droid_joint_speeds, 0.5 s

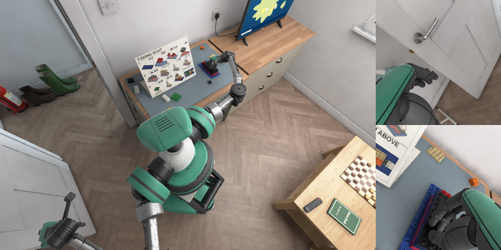R joints 97 113 -85 65 116 -57 -33, 303 -780 74, 4 3 -100, 93 -36 3, 2, tips 15 37 125, 24 55 125, 6 53 124, -10 40 66, -21 39 60. L joints 95 145 -43 131 104 -83 33, 244 502 264, 0 0 -100, -77 -64 0, 96, tips 15 12 123, 21 -106 124, 4 -106 125, -13 -107 122, -28 -104 102. Torso joints 145. Base. Camera -94 210 1054, 23 -40 -88, -82 -57 4

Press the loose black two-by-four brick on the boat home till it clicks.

[-0.03, 0.01, 0.11, 0.01, -0.04, -0.06, 0.04, 0.94, 0.000, 0.000, 0.000, 0.000, 0.003, 0.002, 0.000, 0.008, 0.001, 0.000, 0.000, 0.000, 0.000, 0.000, 0.000, 0.00, 0.00, -0.01, -0.01, 0.00, 0.00, -0.01, 0.00, 0.000, 0.000, 0.000, 0.000, 0.000, 0.000, 0.000, 0.000, 0.000, 0.000, 0.000, 0.000, 0.000, 0.000, 0.000, 0.000, 0.000, 0.000, 0.000]
